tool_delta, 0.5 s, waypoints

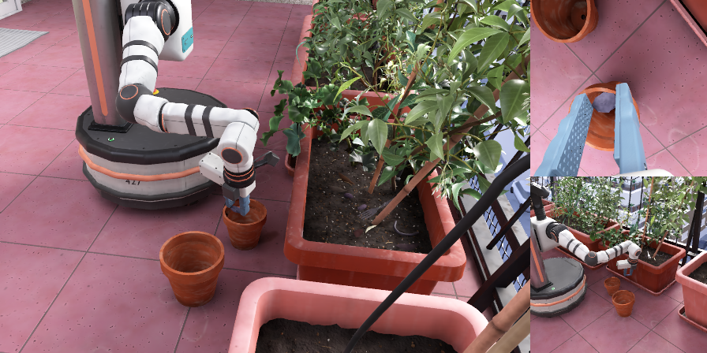R -30 647 853, 5 96 27, 82 11 -56, 31. Camera 905, 2 55 84, 100 -3 0

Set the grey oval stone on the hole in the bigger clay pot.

R411427573520471460491
